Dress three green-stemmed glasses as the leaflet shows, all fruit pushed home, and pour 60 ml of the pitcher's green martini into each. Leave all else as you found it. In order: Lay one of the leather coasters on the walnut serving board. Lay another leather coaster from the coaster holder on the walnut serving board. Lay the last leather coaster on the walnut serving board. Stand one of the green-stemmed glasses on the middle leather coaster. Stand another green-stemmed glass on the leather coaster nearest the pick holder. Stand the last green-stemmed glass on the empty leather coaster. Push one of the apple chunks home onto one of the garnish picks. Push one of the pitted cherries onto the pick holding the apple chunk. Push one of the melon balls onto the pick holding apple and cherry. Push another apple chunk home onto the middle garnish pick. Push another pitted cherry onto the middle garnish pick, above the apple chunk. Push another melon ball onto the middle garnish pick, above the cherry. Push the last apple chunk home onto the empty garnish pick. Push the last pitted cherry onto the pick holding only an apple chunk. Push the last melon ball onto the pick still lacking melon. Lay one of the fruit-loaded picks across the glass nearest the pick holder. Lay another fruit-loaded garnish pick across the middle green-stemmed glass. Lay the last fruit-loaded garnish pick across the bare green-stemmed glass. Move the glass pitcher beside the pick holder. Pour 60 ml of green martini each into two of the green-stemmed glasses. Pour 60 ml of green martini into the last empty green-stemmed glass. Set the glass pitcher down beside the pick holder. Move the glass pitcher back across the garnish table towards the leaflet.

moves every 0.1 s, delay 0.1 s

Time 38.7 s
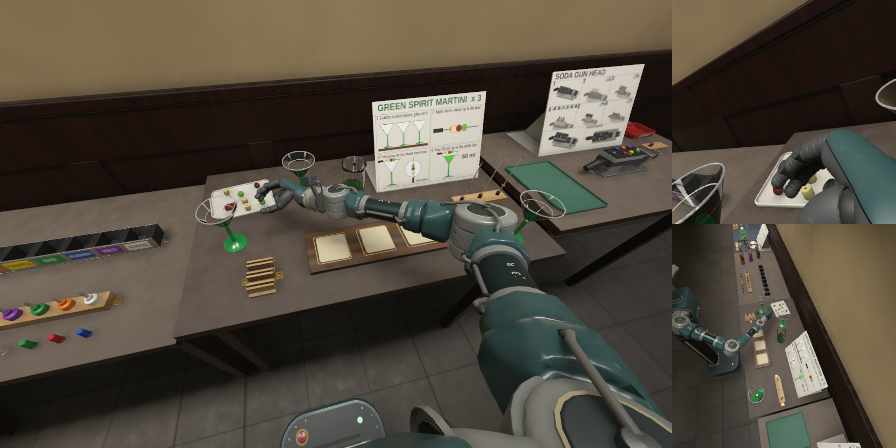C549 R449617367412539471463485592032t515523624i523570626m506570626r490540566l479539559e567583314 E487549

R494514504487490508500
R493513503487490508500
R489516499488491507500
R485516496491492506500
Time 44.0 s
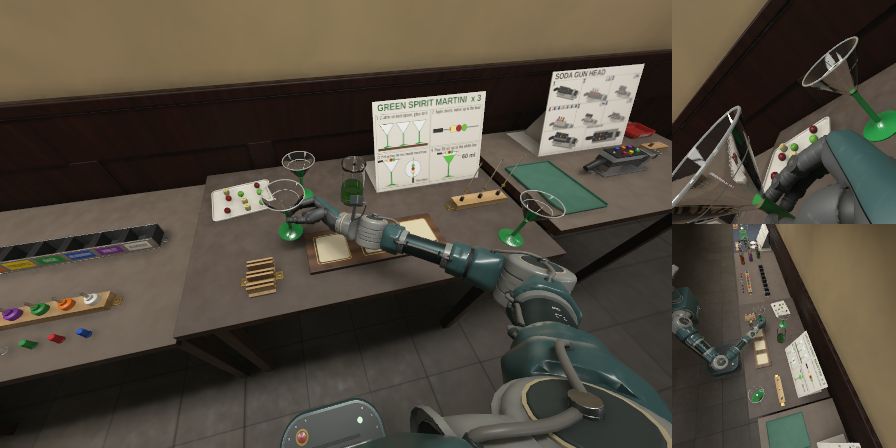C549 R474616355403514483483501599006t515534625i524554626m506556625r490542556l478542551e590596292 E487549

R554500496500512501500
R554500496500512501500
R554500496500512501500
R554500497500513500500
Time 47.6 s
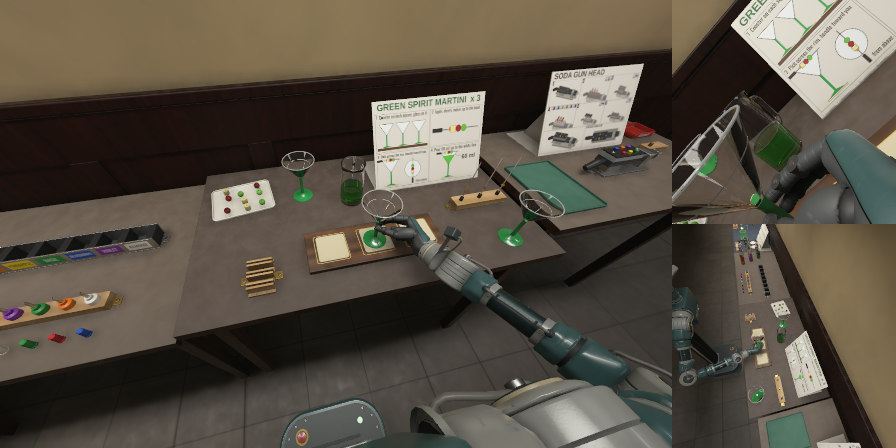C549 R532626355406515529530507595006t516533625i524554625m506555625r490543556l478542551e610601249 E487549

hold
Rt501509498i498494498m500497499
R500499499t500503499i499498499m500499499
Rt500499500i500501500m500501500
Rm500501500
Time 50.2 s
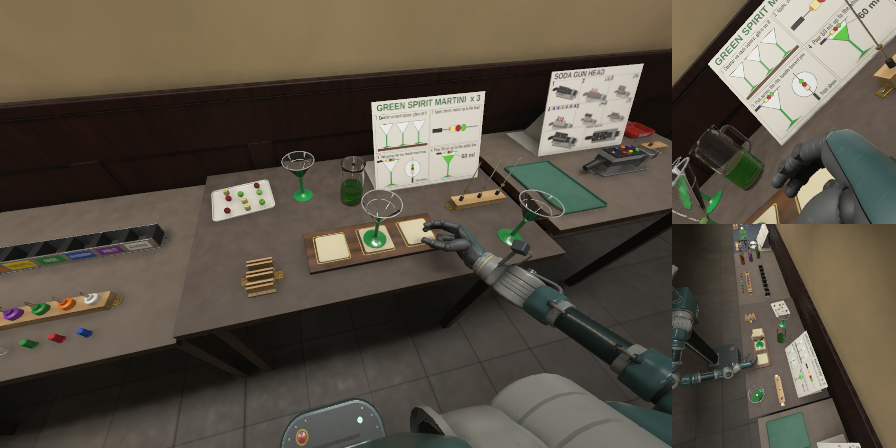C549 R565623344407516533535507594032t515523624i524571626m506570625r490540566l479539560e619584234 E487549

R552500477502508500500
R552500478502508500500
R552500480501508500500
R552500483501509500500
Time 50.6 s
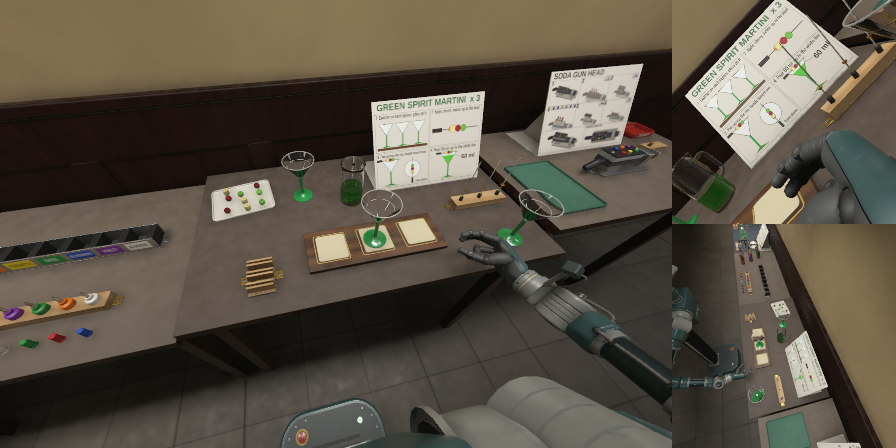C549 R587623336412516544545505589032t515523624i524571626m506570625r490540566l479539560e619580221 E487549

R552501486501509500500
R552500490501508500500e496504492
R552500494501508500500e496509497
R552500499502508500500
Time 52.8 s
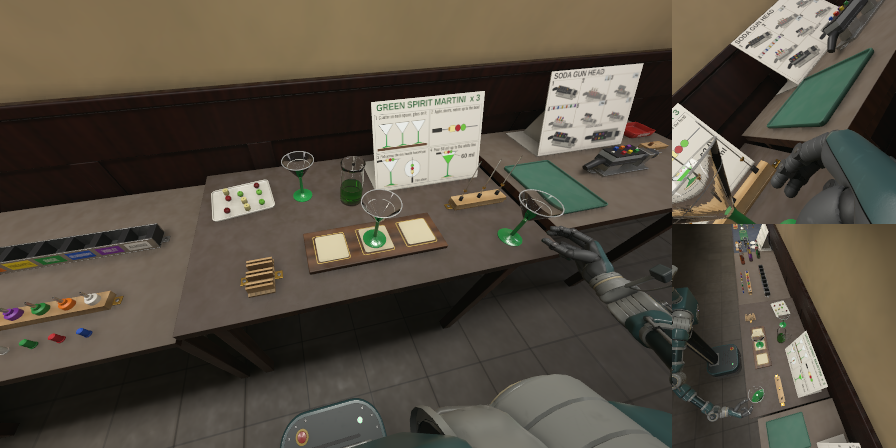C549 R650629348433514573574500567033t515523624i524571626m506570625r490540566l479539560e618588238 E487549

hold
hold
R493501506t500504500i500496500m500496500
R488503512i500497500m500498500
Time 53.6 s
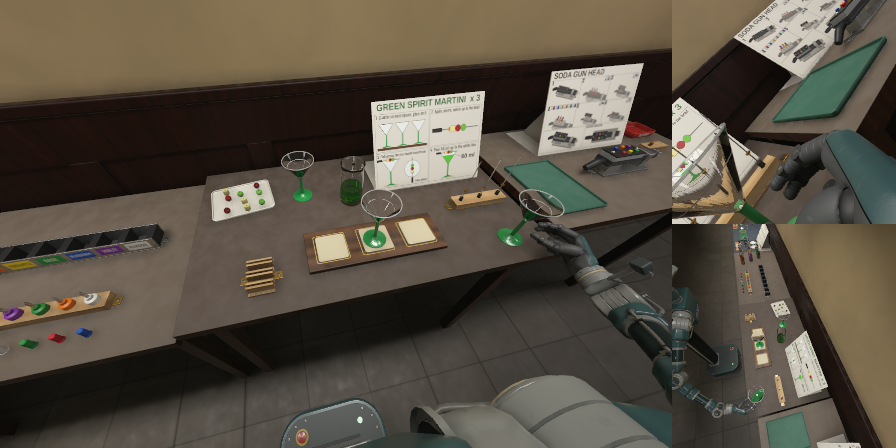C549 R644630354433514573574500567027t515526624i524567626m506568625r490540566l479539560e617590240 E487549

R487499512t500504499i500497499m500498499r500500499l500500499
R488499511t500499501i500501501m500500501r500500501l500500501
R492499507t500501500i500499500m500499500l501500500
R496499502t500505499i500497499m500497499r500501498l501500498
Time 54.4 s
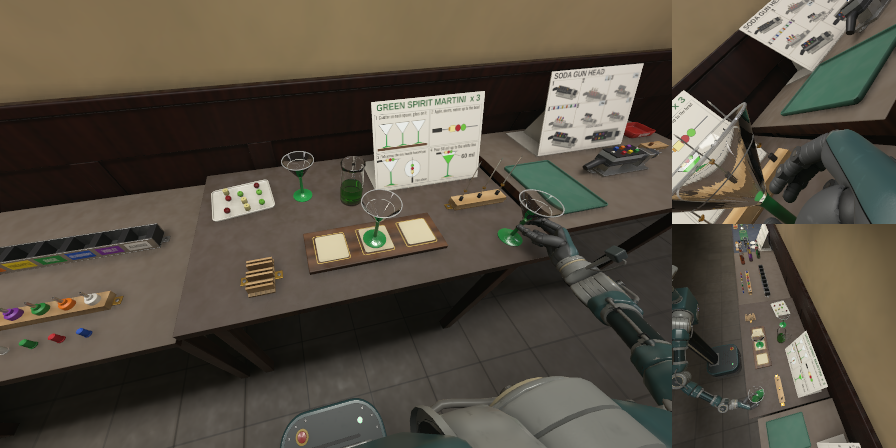C549 R638630360433514573574500567021t515529624i524565625m506565625r490540566l479539559e616592243 E487549

Rt500505500i500493500m500494500
Rt500505500i500494500m500495500
Ri500494500m500495500
Rt500499500i500493500m500494500
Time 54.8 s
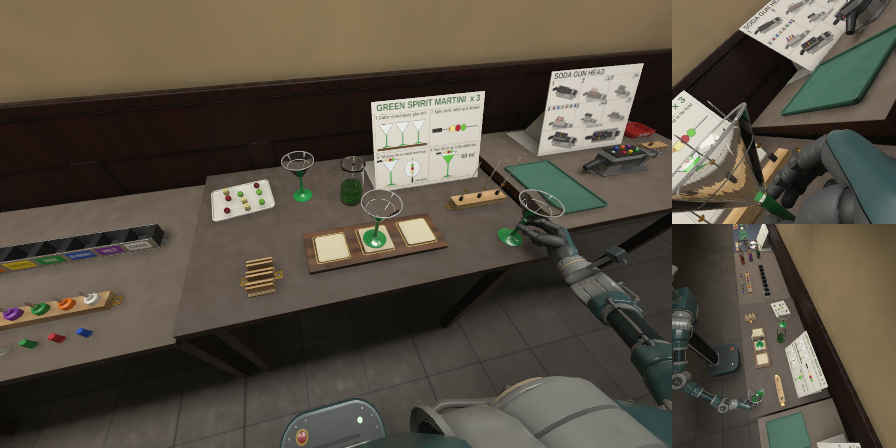C549 R638630360433514573574500567010t515533625i524557626m506559626r490540566l479539560e616591243 E487549

Rt500499500i500498499m500497500
Rt500507498i499496498m500499498r500500499l500500499
Rt501513497i499496498m500499498r500500497l500500498
Rt501516495i499495498m499497498l501500497
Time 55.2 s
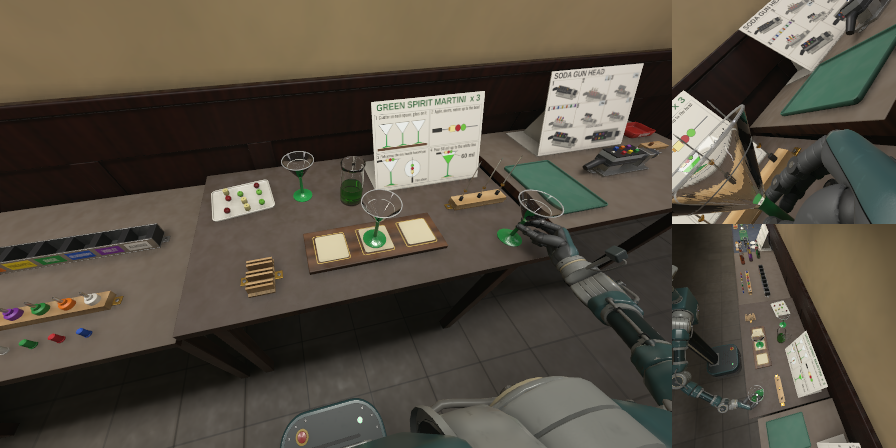C549 R638630360433514573574500567008t515532625i524554626m507555626r490540566l479539560e616591243 E487549

Rt501514496i498494498r500500497
Ri498492497m499494498r500500497l501501497
Rt501512496r500500497
Rr500500497l500500498
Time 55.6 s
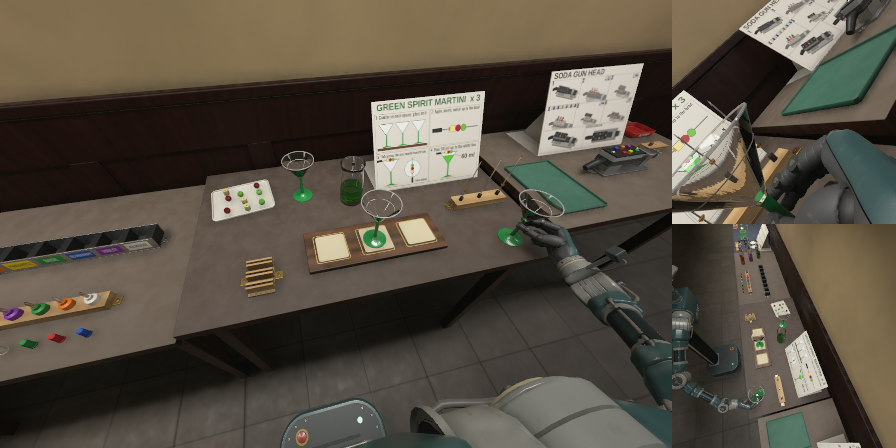C549 R638630360433514573574500567006t515535624i524556626m506556625r490540562l479539556e616591243 E487549

R499497499r500500497l500500498
R499487499
R497476499r500501497l500501498
R486472499
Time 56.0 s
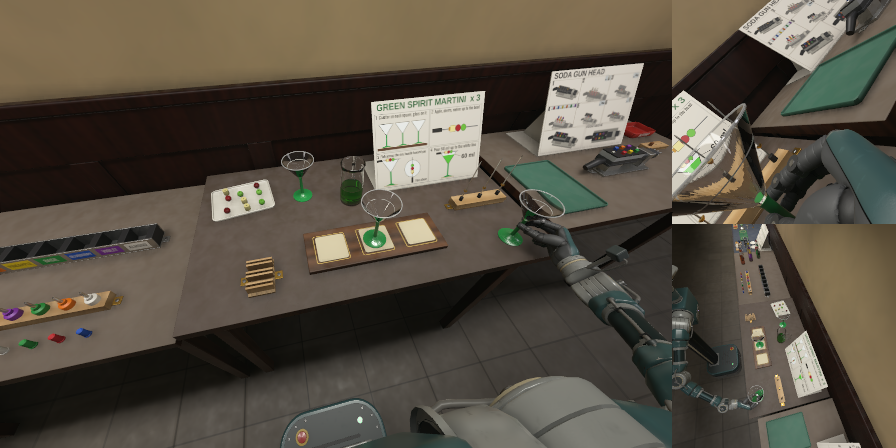C549 R638629360433514573574500567006t514534624i524555626m506556626r490540559l479540554e616590242 E487549

R473477499500501500500
R459484499500503500500m500495497r499501499l500501499
R450491499500504500500
R445495500500504501500
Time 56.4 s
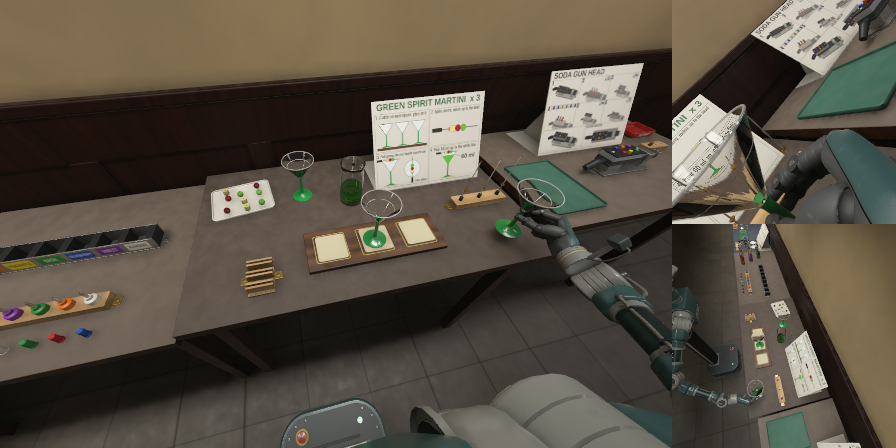C549 R629620360435515574575500566006t514534624i524555626m506556626r490541557l479541552e617588234 E487549

R444496501501503500500t503513497r500501499l500501499
R443496501501503500500
R443496500500503500500
R443496500500503500500
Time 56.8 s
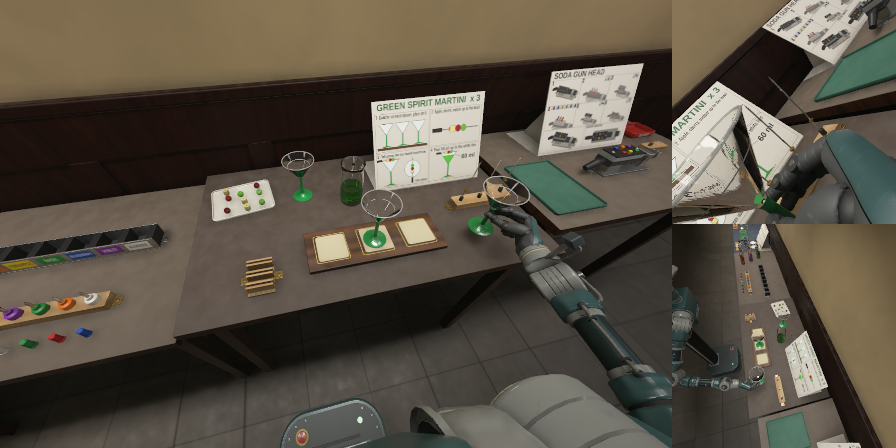C549 R607618361439514578579500562006t514534625i524554626m506556625r490542556l478542551e610600227 E487549

R444496500500503500500
R444496501500503500500e463536502
R444496501500503500500e460534504
R446498500500503500500e458531505
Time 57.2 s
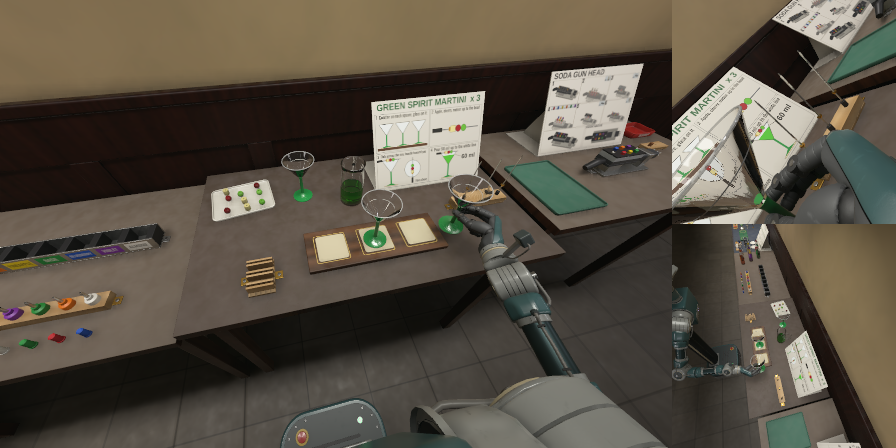C549 R584617361443514581582500558006t514534625i524555626m506556625r490542556l478542551e596616226 E487549

R451500500501503500500e458528505
R467507500501502500500e467519503
R483513500e479511500
R495512499e492504498
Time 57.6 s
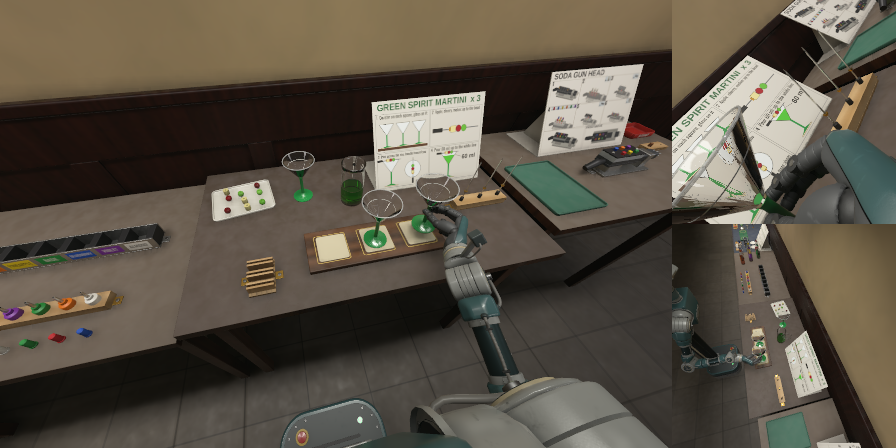C549 R566617362447514583584500554006t514534625i524554626m506556625r490542556l478542551e579628228 E487549

R499505498500500500500e499501499
hold
R499499499
R499500499499500501500t503513495m500495498r500501500
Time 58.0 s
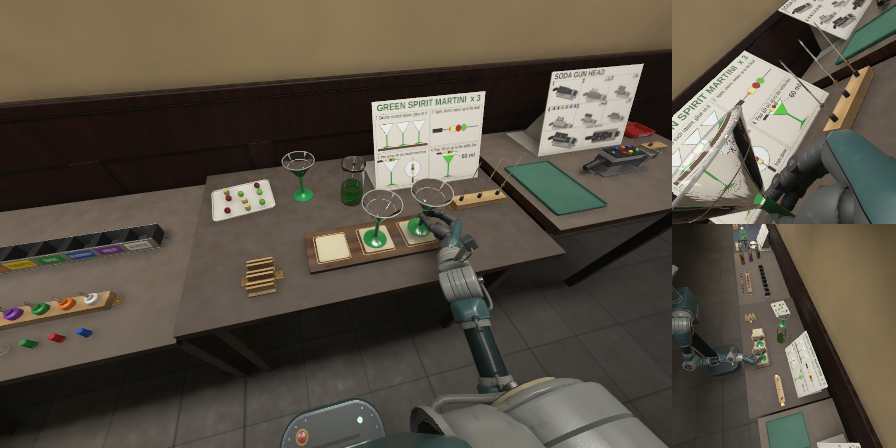C549 R565620361447514584584500554006t514534625i524554626m506556625r490542556l478542551e576629227 E487549

R501503500497500504500
R503506500495500507500
R502505500496500506500
R500502499498500503500
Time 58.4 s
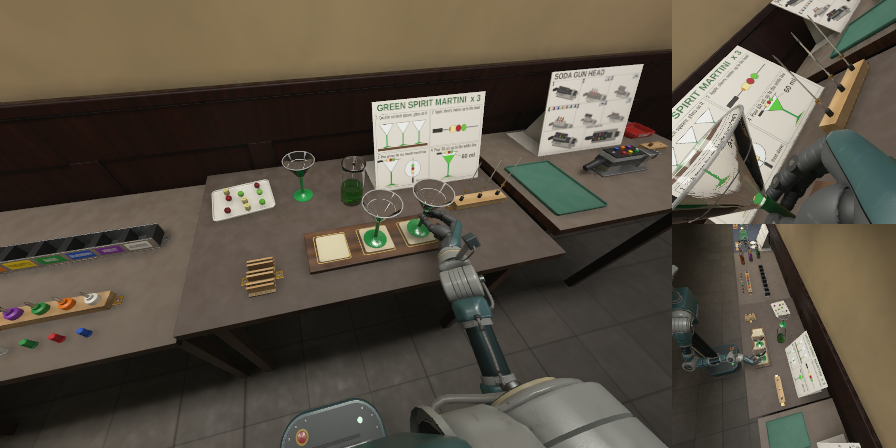C549 R565622362446514583584506554006t515535624i524555626m506556625r490543556l478542551e578628228 E487549

R499499499
hold
hold
hold
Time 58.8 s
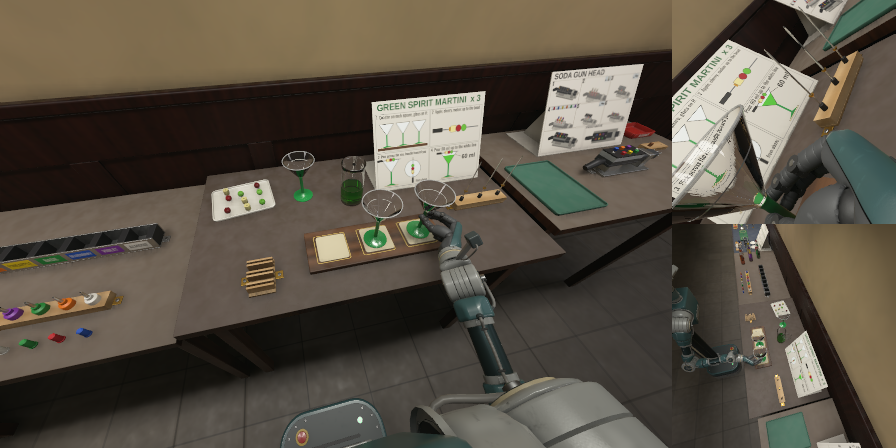C549 R566623362446514583584510553006t515535624i524555626m506556625r490543556l478542551e579628228 E487549

R500499500
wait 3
R500500499t504513496
R500503499
R500505499
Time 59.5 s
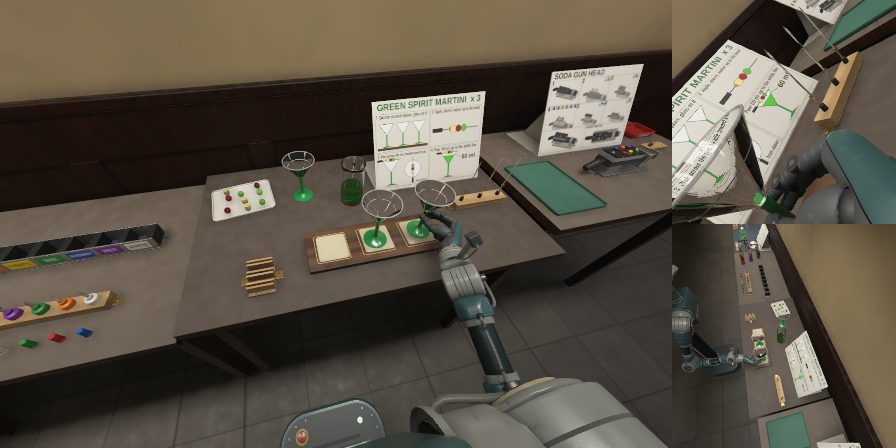C549 R566623362446514583584510553006t515535624i524555626m506556625r490543556l478542551e579628228 E487549

R499505499
R499504499
R499504499
R499505499
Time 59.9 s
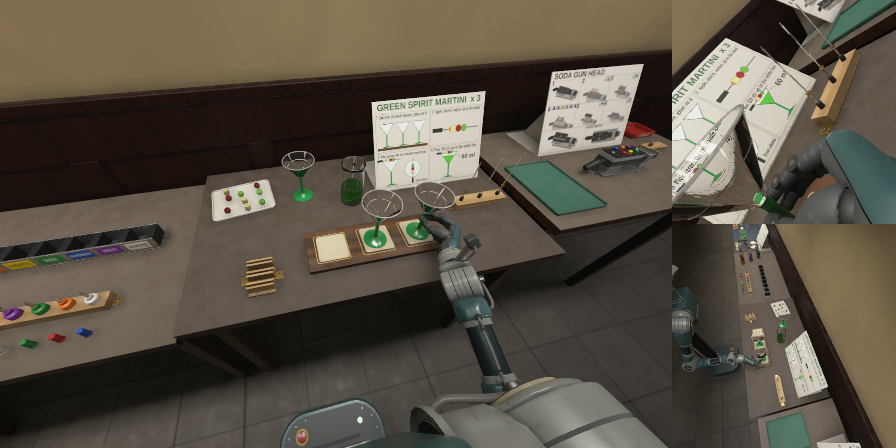C549 R566625362446514583584510553006t515534624i524555626m507556625r490543556l478542551e578628228 E487549

R499499499
hold
hold
hold
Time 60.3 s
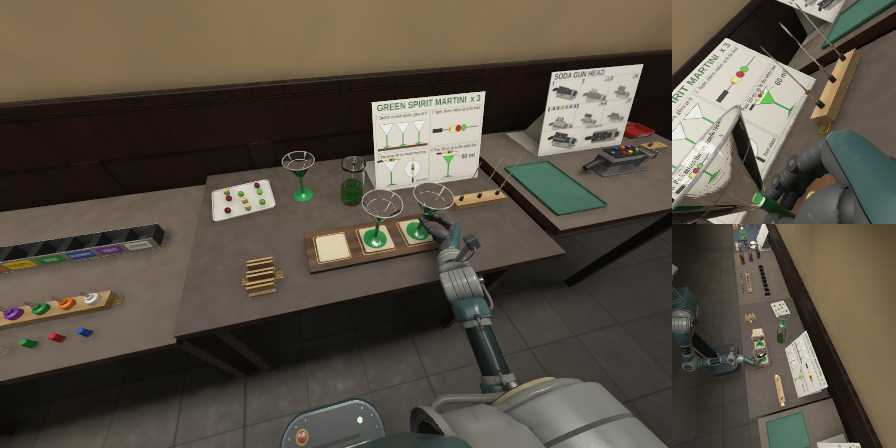C549 R566625362446514583584510553006t515534624i524554626m507556625r490543556l478542551e578628228 E487549

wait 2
Rt503512497i498494498
Rt501505499i499497499m500498499
Rt500499500i500501500m500501500
hold
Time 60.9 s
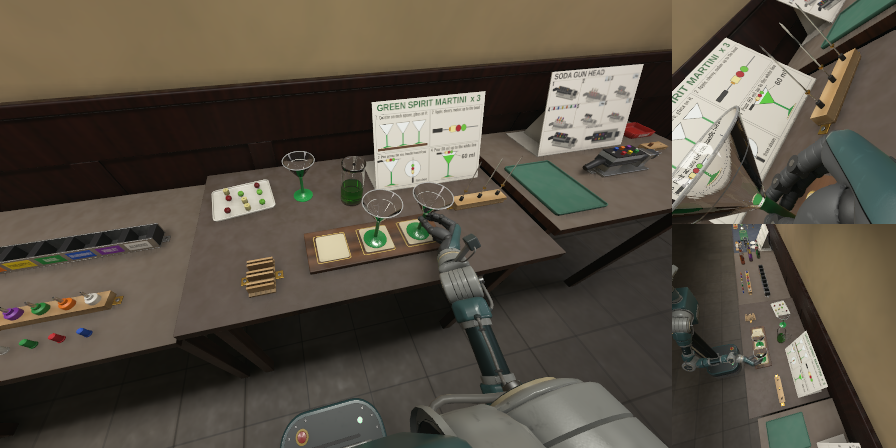C549 R566625362446514583584510553009t515533625i524555626m507557626r490543556l478542551e578628228 E487549

Rt500499500i500502500m500502500
Rt501498500i500502500m500502500
Rt501496500i500504500m500504500
Rt500494500i500509500m500507500r500498504l501498502
Rt500496500r500499503l501497504
Rt500499500r500498507l500499504
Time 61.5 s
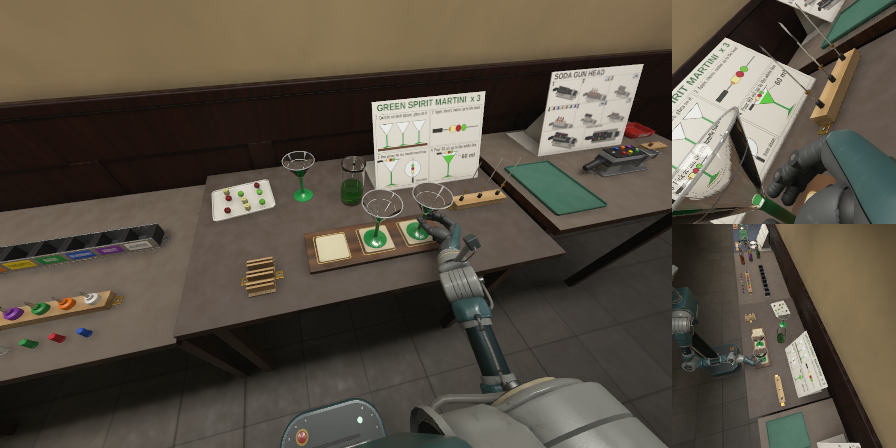C549 R566625362446514583584510553020t515528625i524562626m507563625r490542558l478541552e578628228 E487549

Rl500499503
Rr500500504
Rr500500502l500500502
Rr500500502l500500502
hold
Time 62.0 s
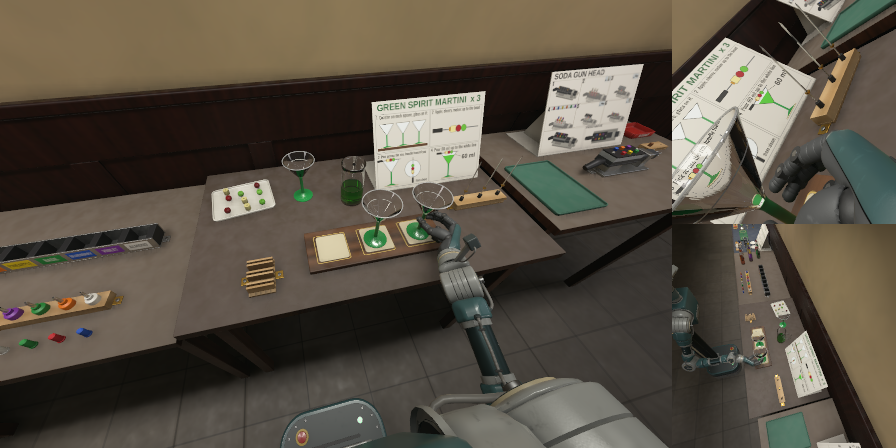C549 R566625362446514583584510553023t515528625i524566626m507566625r490541564l478540557e578628228 E487549

Rr500500502l500500502
hold
Rl501500501
R505498490t500495500i500505500m500505500
R513497478l501499501
R520495466
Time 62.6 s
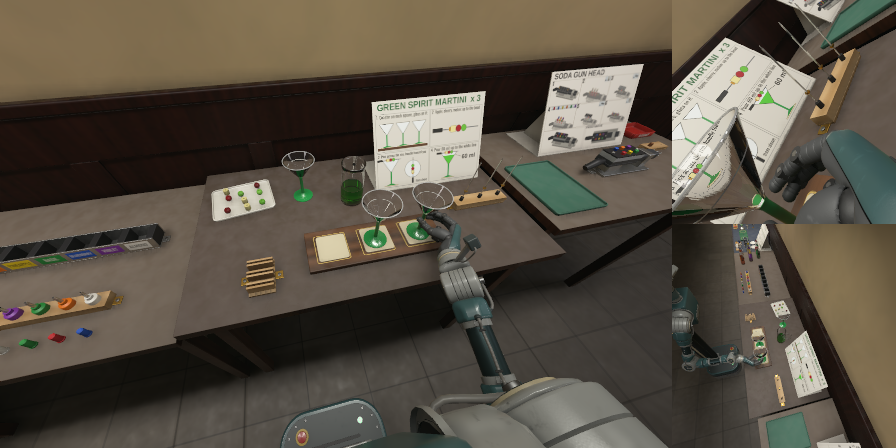C549 R567625361446514583584510553025t515527625i524567626m507567625r490541566l479540559e579628226 E487549

R524494459
R525486460502501496500
R524476467504503492500
R520460480508505485500e498492481
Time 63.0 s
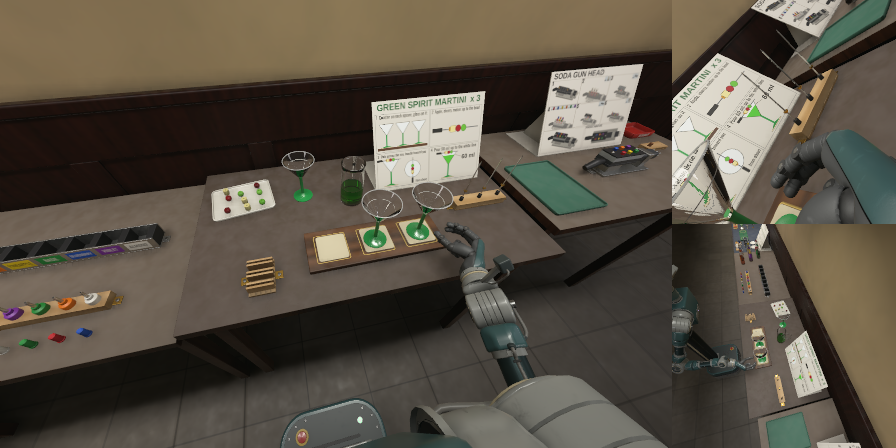C549 R576622346446515583584508553033t515523625i524570626m507570626r490541567l479539560e584620211 E487549

R516446492511508478500e493502496
R510438503512509473500
R504437511512508473500
R493442523511505477500
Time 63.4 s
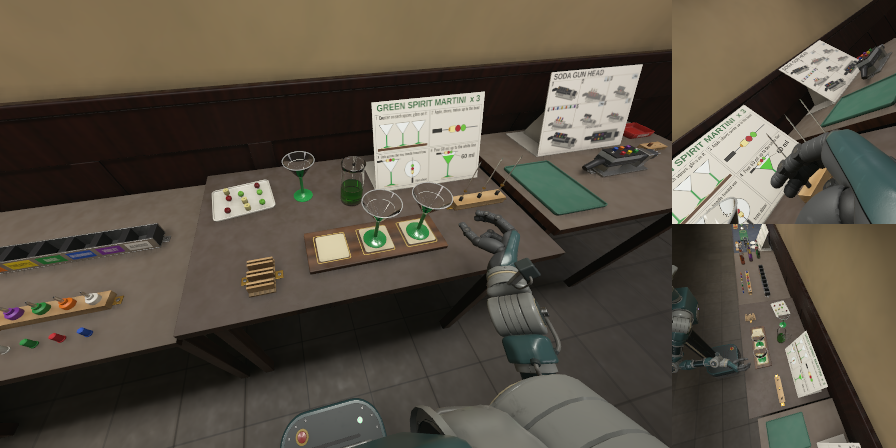C549 R584602342459517590587477544033t515523625i524571626m507570626r490541567l479539560e582620208 E487549

R481449535509503483500
R470456543506500490500e512508565
R465462545504499496500e510503568
R460475543500502500500e494506568
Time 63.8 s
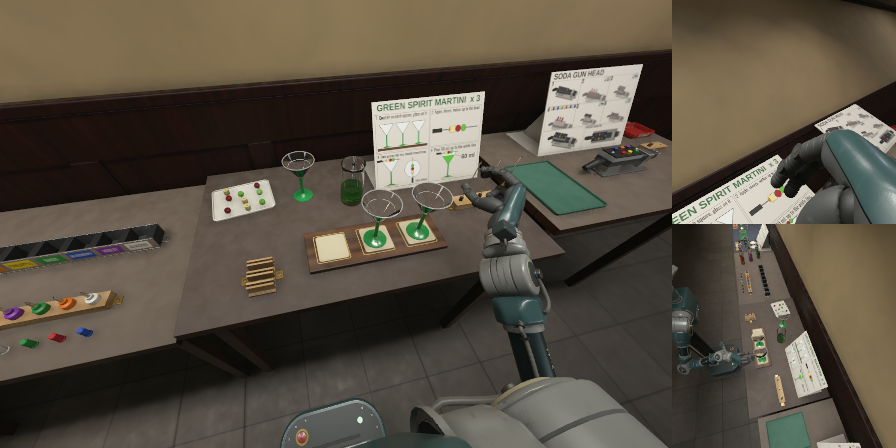C549 R578581355467515593579451536033t515523625i524571626m507570626r490541567l479539560e585624229 E487549

R455488539496507500500e472512567
R448502534491513499500e450516564
R444510529488518497500e434514560
R442507519485520493500e430507555
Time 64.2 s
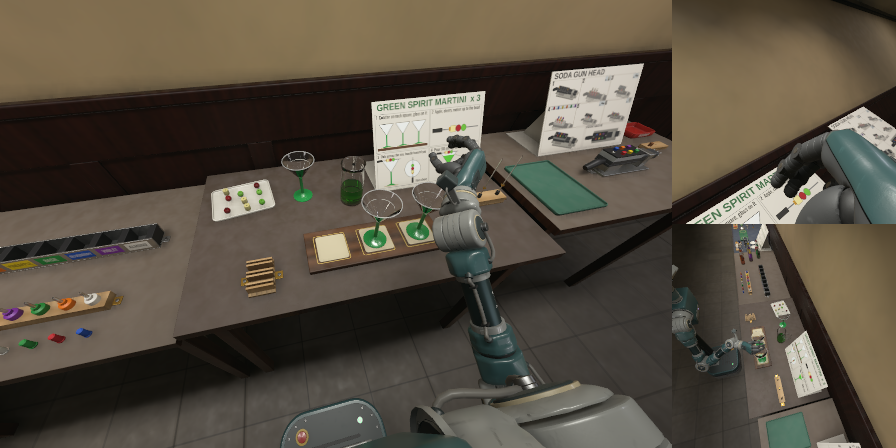C549 R561575371476519595582451530033t515523625i524571626m507570626r490541567l479539560e575628256 E487549

R443497509483519490500e439496552
R442489502487515492500e456486550
R440487502493511497500e472478548
R437491504499506504500e483475545
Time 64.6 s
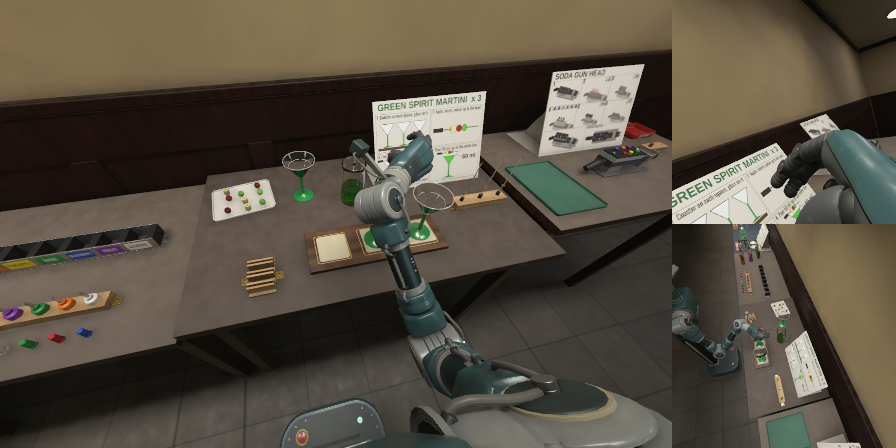C549 R539576376504539592583447519033t515523625i524571626m507570626r490541567l479539560e551628277 E487549

R434496506503501509500e487473540
R435506507506497512500e480482526
R437513507507494514500e471493509
R446526507505491515500e476502497
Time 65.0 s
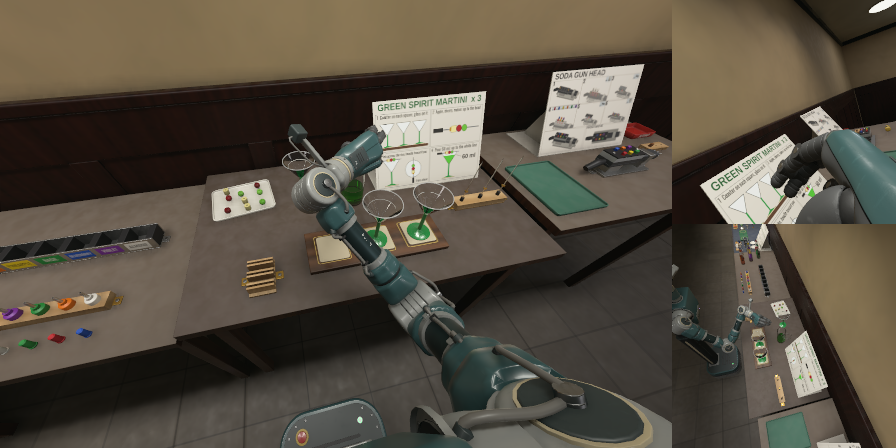C549 R513574379504537593588455514033t515523625i524571626m507570626r490541567l479539560e543618293 E487549

R457536508503489515500e494503495
R470549509500487515500e515503497
R479557509498485515500e523506492
R486564509496483514500e524512484
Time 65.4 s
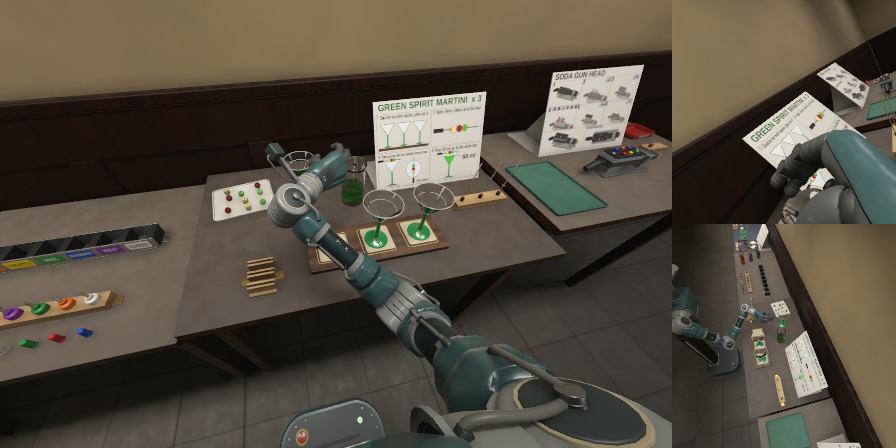C549 R494588383484531594593474525033t515523625i524571626m507570626r490541567l479539560e539619292 E487549

R489567508496483514500
R489564510496484512500
R488559514496486511500
R486545518497490507500e501499502
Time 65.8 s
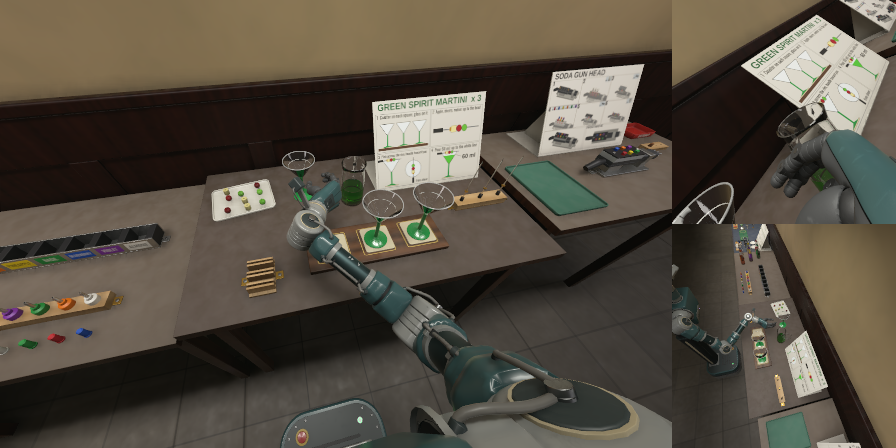C549 R487614387458530586589493546033t515523625i524571626m507570626r490541567l479539560e547624285 E487549

R486530521e491493511
R489514516e489493511
R495505507
R499500500
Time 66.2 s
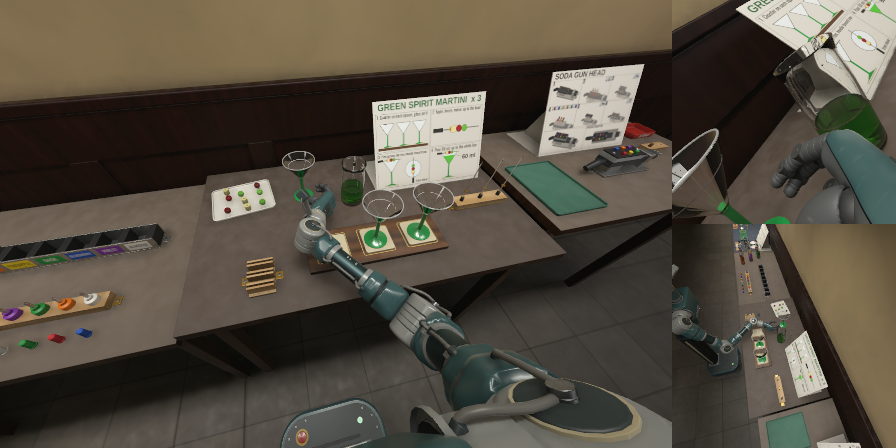C549 R481629394449529581585500553033t515523625i524571626m507570626r490541567l479539560e544623286 E487549

hold
hold
hold
R493501508t500505500i499496500m500496500
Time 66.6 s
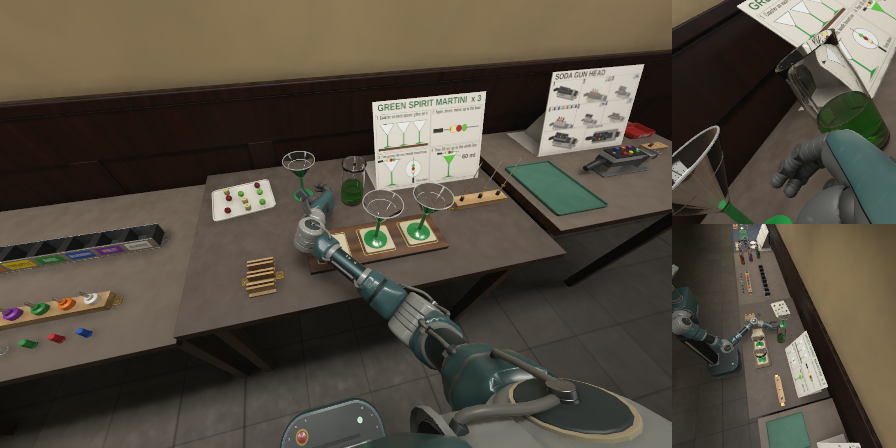C549 R481629395449530581584500554033t515523625i524571626m507570626r490541567l479539560e544623287 E487549

R487502517t500506499i499496499m499498499r500500499
R484502522t500504500m500498500
R485501521t500503499i500498499m500498499
R487499519t500506498i500497499m500496499r500500498l500501498
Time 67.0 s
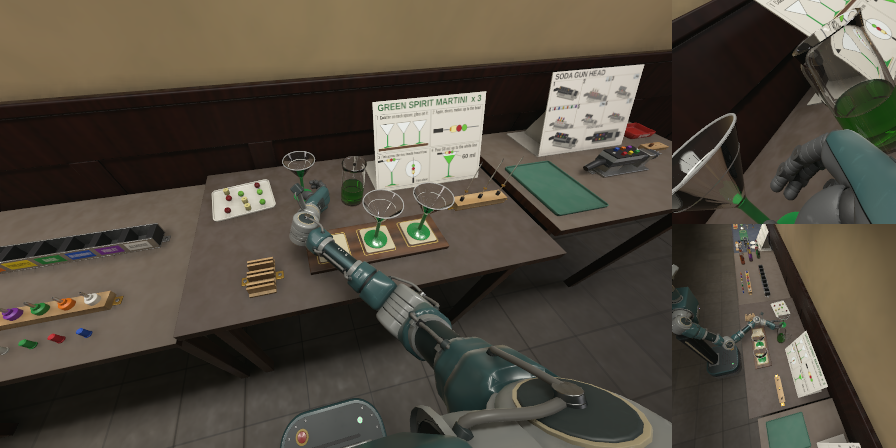C549 R476630402449529581584500554025t515528624i523566625m506568625r490541566l479539560e538620290 E487549

R489499516t500501500i500501501m500499500r500499500l500501500
R493499509t500503499i500499500m500499500r500500499l500500499
Rt500506499i500498500m500498500r500500497l500500498
Rt500497501i501500500m500500501r500500501l500500501
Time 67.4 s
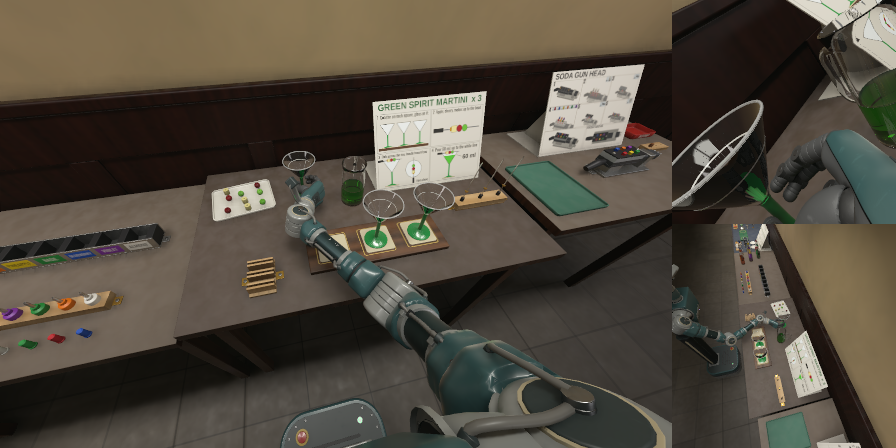C549 R473630407449529581584500553019t515531623i523566625m506566625r490540565l479539559e531616295 E487549

Rt499497502i500499501m500499501
Rt500495501i500497500m500496500
Rt500498500i500495500m500495500
Ri500495500m500495500
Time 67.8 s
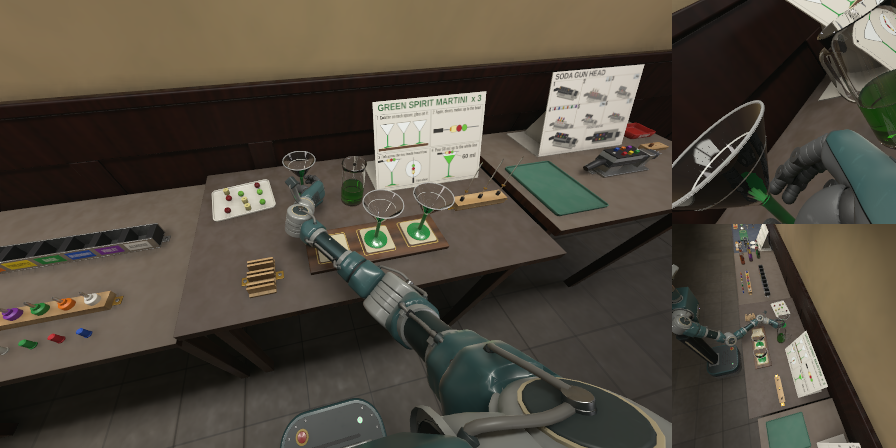C549 R473630407449530581584500553019t515529624i524563625m506562625r490540566l479539560e531616295 E487549

Ri500496500m500495500
Ri500495500m500495500
Ri500495500m500495500
Ri500495500m500499500
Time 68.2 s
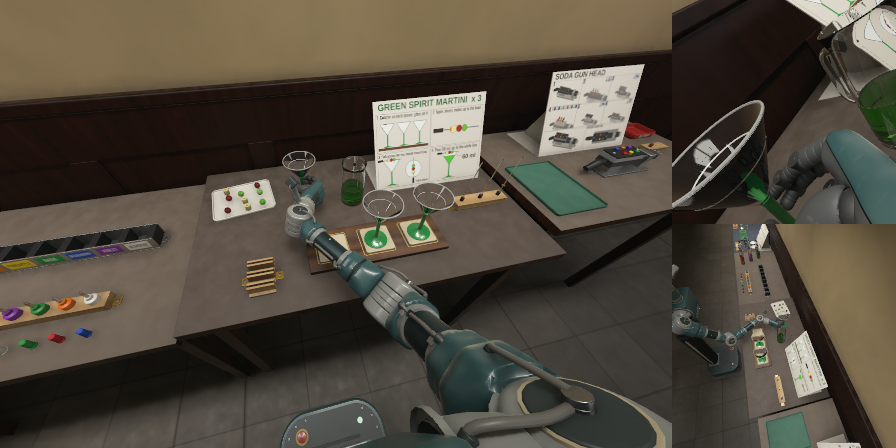C549 R473630407449530581585500553014t515528624i524557626m506557626r490540566l479539560e531616295 E487549

Ri500494500
Rt500503500i500499499m500498499
Rt501508498i499497498m500495498r500500498l500500498
Rt501512497i498497497m499494497r500500497
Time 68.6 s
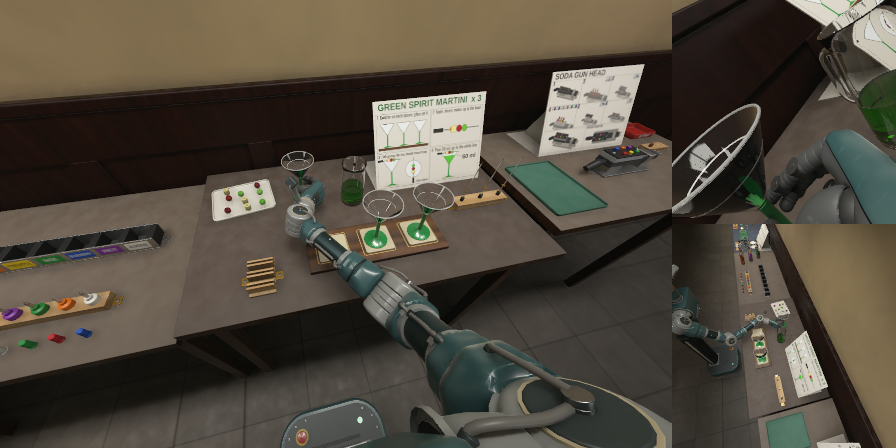C549 R473630407449530581584500553010t515529624i524553625m507555625r490540566l479539560e531616295 E487549

Ri499496498l501500497
Ri499495498m499495498r500500497
Rr500500497l501501497
Rr500500497
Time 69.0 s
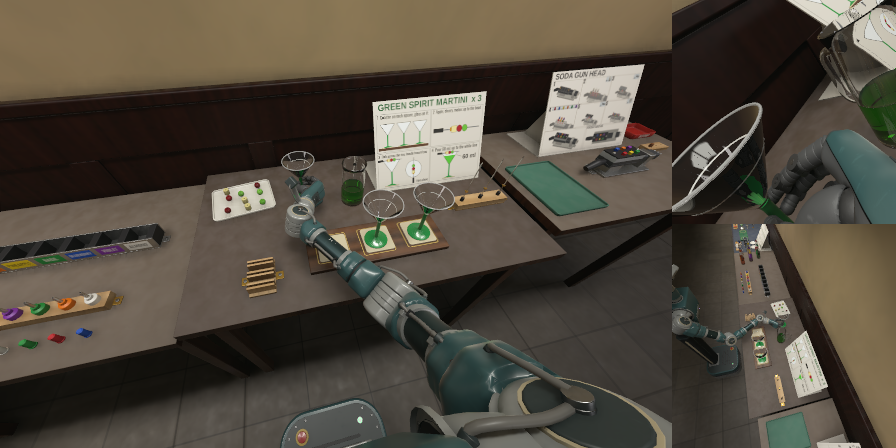C549 R473630407449530581584500554006t515532624i524553625m506553624r490540562l479539557e531616295 E487549

Rr500500497l500500498
R499497499r500500497l500500498
R500487499e503497504
R500475496r499501498l500501498e507497504
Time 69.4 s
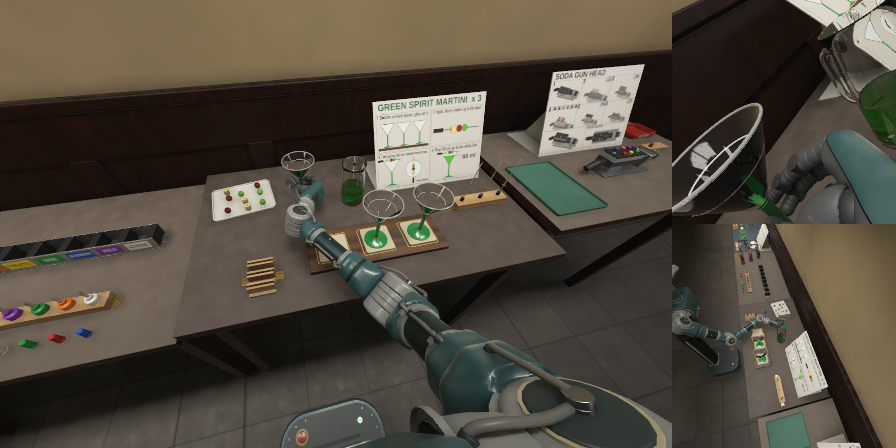C549 R473629407449530581585500553006t515532624i524553625m506552624r491540559l479540554e531616295 E487549

R503471485500499500500
R507476470500498500500
R512485456500496501500t501510498r500501499l500501498
R514490448501496500500e535520474
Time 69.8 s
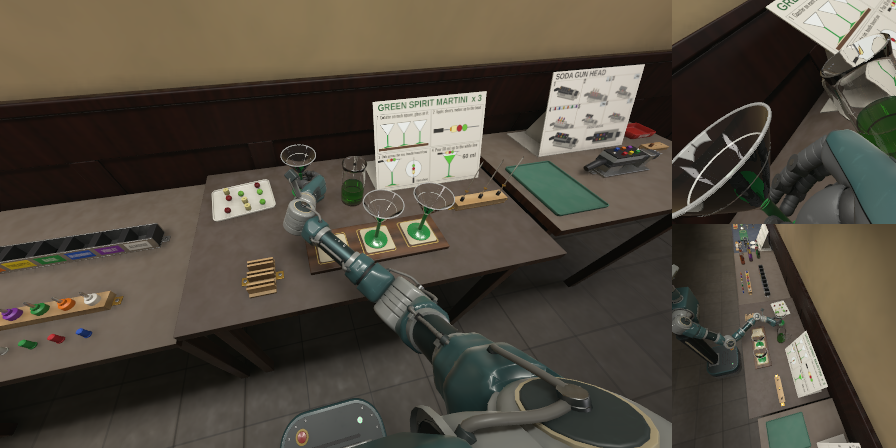C549 R475619399448530580584500555006t515532624i524553624m506552624r490541557l478541552e537618293 E487549

R515494444501496500500e537518472
R515494444501496500500r500501499e536515471
R517495444500495500500e536512469
R519495445500495500500e538509469
